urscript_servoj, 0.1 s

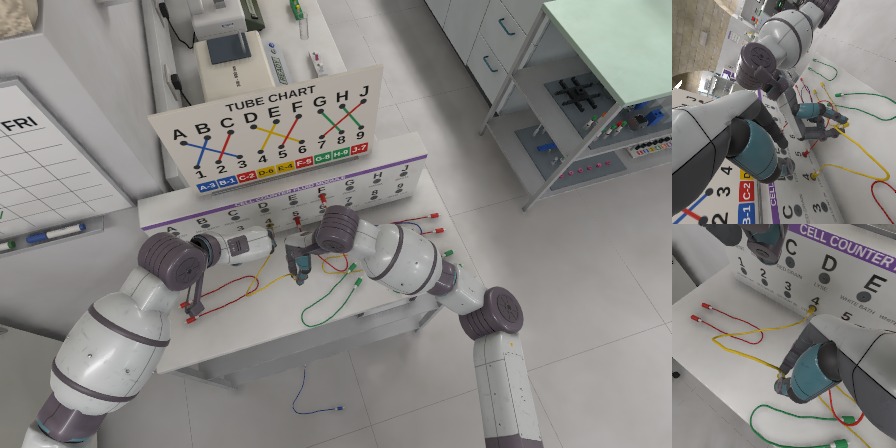R joints 112 24 -57 89 79 -92 52, 782 45 996, -44 26 -86, 89 28 -37, 0, tips 21 44 153, 24 73 155, 9 55 79. L joints 151 46 -97 91 121 -55 -55, 825 121 1161, 46 -4 -89, -1 100 -5, 8, tips 21 -38 153, 23 -78 155, 9 -54 93. Torso joints 305. Base. Camera 427 47 2002, 42 -13 -90, -29 -96 0
servoj([1.9592, 0.4272, -0.9964, 1.5459, 1.3776, -1.6043, 0.9066]) # right
rq_move(255) # right
set_thumb([0.021, 0.044, 0.153]) # right
set_index([0.024, 0.073, 0.155]) # right
set_middle([0.009, 0.055, 0.079]) # right
servoj([2.6378, 0.8055, -1.6980, 1.5945, 2.1081, -0.9633, -0.9619]) # left
rq_move(238) # left
set_thumb([0.021, -0.038, 0.153]) # left
set_index([0.023, -0.078, 0.155]) # left
set_middle([0.009, -0.054, 0.093]) # left
set_torso([0.305])
set_base([0.000, 0.000, 0.0000])

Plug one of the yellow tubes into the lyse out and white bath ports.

servoj([1.9936, 0.4387, -1.0261, 1.6041, 1.2969, -1.5666, 0.7437]) # right
set_thumb([0.022, 0.055, 0.150]) # right
set_index([0.025, 0.062, 0.152]) # right
servoj([2.6502, 0.8782, -1.7111, 1.6654, 2.0777, -0.9110, -0.9932]) # left
set_thumb([0.021, -0.038, 0.154]) # left
set_base([0.000, 0.000, -0.0003])
